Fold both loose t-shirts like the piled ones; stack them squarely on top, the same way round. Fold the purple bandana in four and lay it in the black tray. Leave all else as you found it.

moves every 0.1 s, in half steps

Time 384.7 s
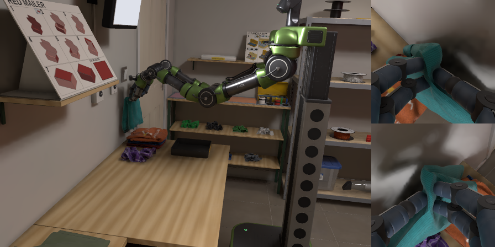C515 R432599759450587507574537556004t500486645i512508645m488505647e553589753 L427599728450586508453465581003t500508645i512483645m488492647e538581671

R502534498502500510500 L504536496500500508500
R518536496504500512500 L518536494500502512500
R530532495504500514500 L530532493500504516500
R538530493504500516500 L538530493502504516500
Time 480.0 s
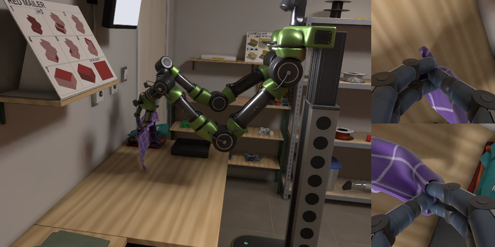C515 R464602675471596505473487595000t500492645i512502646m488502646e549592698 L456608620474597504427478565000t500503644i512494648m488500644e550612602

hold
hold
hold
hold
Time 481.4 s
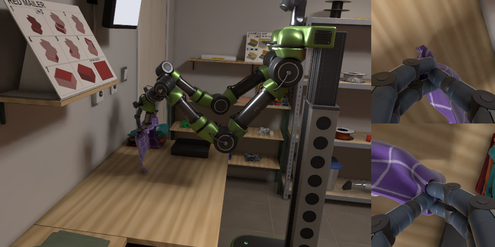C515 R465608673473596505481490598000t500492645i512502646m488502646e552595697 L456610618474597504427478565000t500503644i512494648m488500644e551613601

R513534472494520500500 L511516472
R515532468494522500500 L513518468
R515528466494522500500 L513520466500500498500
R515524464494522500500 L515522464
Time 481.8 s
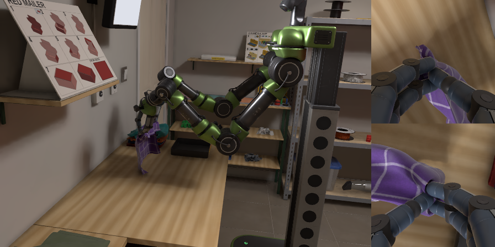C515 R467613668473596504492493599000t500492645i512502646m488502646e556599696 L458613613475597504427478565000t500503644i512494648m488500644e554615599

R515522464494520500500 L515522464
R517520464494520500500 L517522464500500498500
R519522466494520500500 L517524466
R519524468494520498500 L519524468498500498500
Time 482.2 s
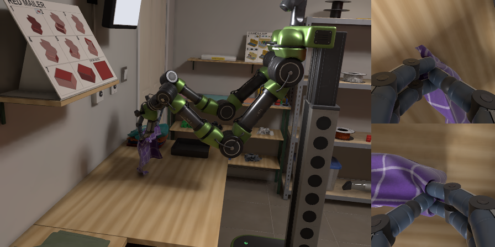C515 R469617663474597504503496600000t500492645i512502646m488502646e559603693 L460617607476597504427479565000t500503644i512494648m488500644e557617596

R519524468494520498500 L519524468498500498500
R519524470494520498500 L519526468498500496500
R521524473494520498500 L519528470
R521522473494520498500 L521526471498500496500
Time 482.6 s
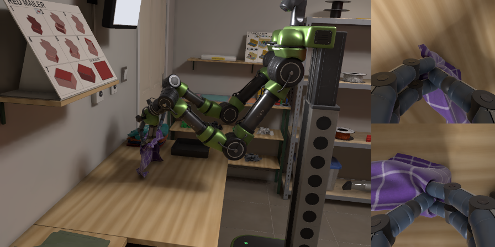C515 R471621658476597504514499599000t500492645i512502646m488502646e562606691 L463621602477597503427481565000t500503644i512494648m488500644e560619594

R521522477496518498500 L521526475
R519518478496516500500 L519522478500500496500
R516514484496512500500 L514518484
R512510488 L512512488
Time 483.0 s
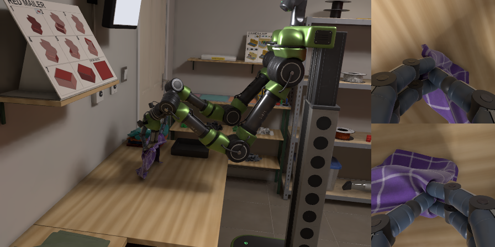C515 R474624654477597504523502597000t500492645i512502646m488502646e566608690 L465625598479598503426482565000t500503644i512494648m488500644e562620593

R508504494498506500500 L508508492
hold
R504500500
R502500502500500500500
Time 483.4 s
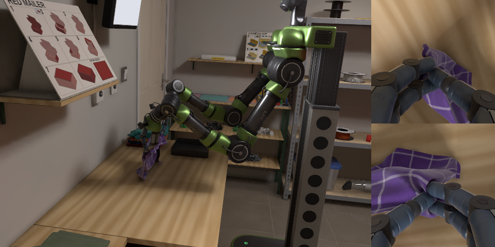C515 R475625653478597504526502597000t500492645i512502646m488501646e567609690 L466626597479598503426482565000t500503644i512494648m488500644e563621593

hold
R502498502
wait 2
R508498500 L508496502498500500500
R512498500500502500500 L514496500
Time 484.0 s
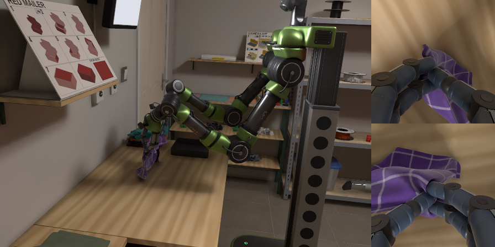C515 R475625653478597504525502597000t500492645i512502646m488502646e567609690 L466626597479598503426482565000t500503644i512494648m488500644e563621593

R522500499498504500500 L522494501
R528500499498506500500 L528494499
R536502497498506498500 L534492497
R540500495498508498500 L540494497
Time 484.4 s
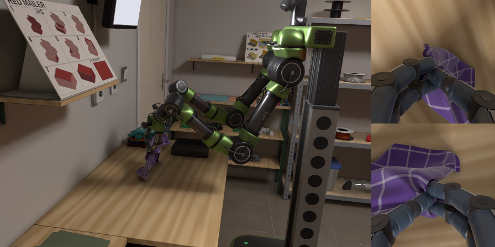C515 R479626652478598503528503596000t500492645i512502646m488501646e569611690 L470625597479598503426483565000t500503644i512494648m488500644e566622593

R544504495498508498500 L544494495
R546504495498508498500 L546496495
R546504495498508498500 L546496495
R546506495498508498500 L546498495
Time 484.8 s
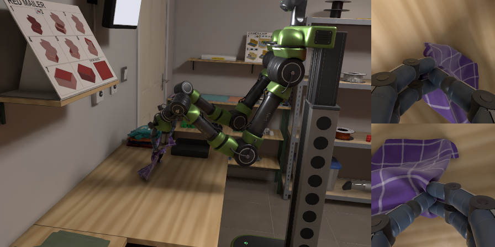C515 R486626651480598503532504595000t500492644i512502646m488501646e574614690 L477625596479598503426483565000t500503644i512494648m488500644e570624593

R544506495 L546498495
R544508495498506500500 L546502495
R544508495498506500500 L546502495
R546510495498508498500 L546506495
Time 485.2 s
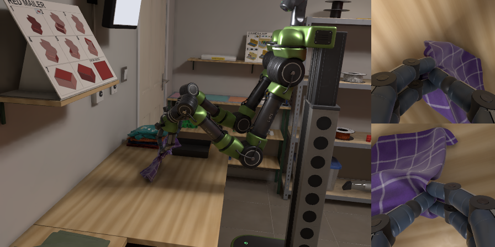C515 R493628650480598503535505593000t500492644i512502646m488501646e579618690 L484626595479598503426483565000t500503644i512494648m488500644e576626593

R546510495 L546506495500500498500
R544512495500506498500 L544510495
R544514495500506500500 L544510495
R542514495498506500500 L542514497498500498500
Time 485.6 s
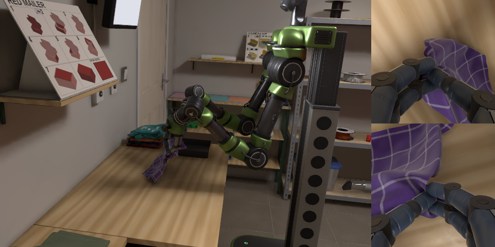C515 R499630649481598503539505592000t500492644i512502646m488501646e585621691 L491627594480598503426483565000t500503644i512494648m488500644e582628593

R540514497498506500500 L540512497
R536512497 L536512497
R530510499500504498500 L528510497500500498500
R522508499 L522508499
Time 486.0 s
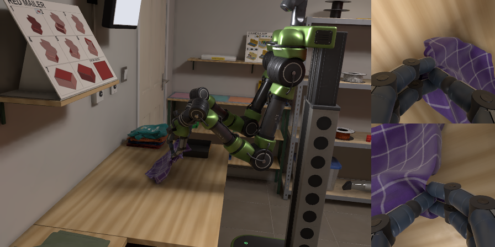C515 R505632648481598503541505591000t500492644i512502646m488501646e590623692 L496629593481598502426484565000t500503644i512494648m488500644e587629594

R514504500500502500500
L508502500
hold
hold
hold
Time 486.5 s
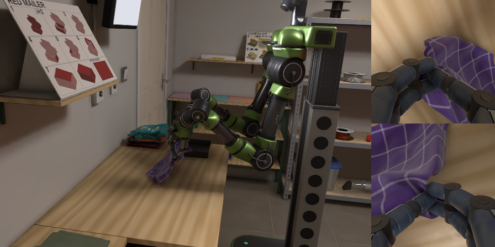C515 R506633648481598503541505591000t500492644i512502646m488501646e591624692 L497630593481598503426484565000t500503644i512494648m488500644e588630594

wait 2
R500496502 L500494502
R498494502 L496490502500500502500
R492490504 L492484502
R490488504500498500500 L488478504500500504500
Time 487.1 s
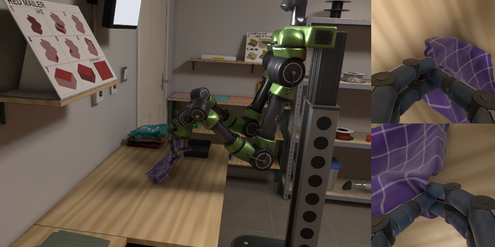C515 R505632648481598503541505591000t500492644i512502646m488501646e591623692 L496629593481598503426484565000t500503644i512494648m488500644e588629594

R486484504 L484472504
R482482504500498502500 L480468505500498504500
R480480503500498502500 L478466505502498506500
R480482505500498502500 L478466505
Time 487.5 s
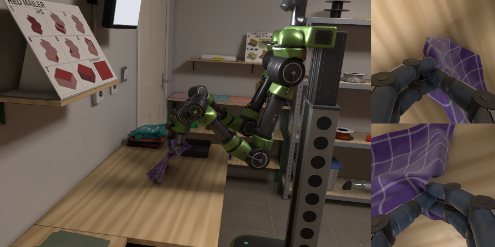C515 R502629649481598503540505591000t500492644i512502646m488501646e588622691 L493624594478598503426482565000t500503644i512494648m488500644e583628594

R480482505500498502500 L476466505
R478482505500498502500 L476468505500500504500
R476482505502496502500 L474468505
R476482505 L472468505500500504500
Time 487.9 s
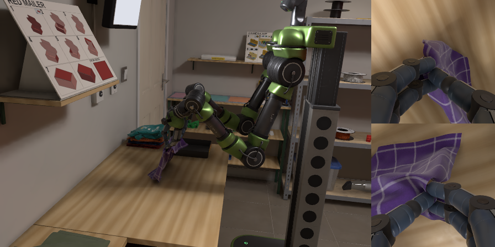C515 R498627649480598503539505592000t500492644i512502646m488501646e584620691 L489620594477597503426480565000t500503644i512494648m488500644e578627593

R476484505 L472468507
R476484505500498502500 L472470507
R476484505 L470470507500500502500
R476484505500498502500 L470472507
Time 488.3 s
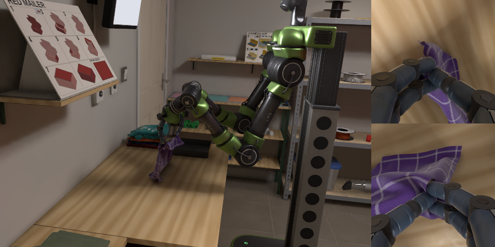C515 R494624650479598503538505593000t500492644i512502646m488501646e580618690 L483615595476597503427479565000t500503644i512494648m488500644e572625592

R474484505 L470472509
R474486505500498502500 L470474509500500502500
R474486505500498502500 L470474509
R474486507 L468474509
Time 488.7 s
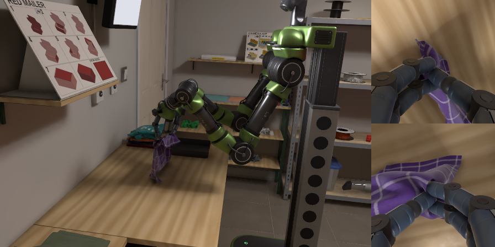C515 R489622650478598503536505593000t500492644i512502646m488501646e577616689 L478611596475597503427479565000t500503644i512494648m488500644e566622592

R476488507502498502500 L470476509500500502500
R478488505 L474480509
R484492506 L480484507
R488494504500498500500 L484488506
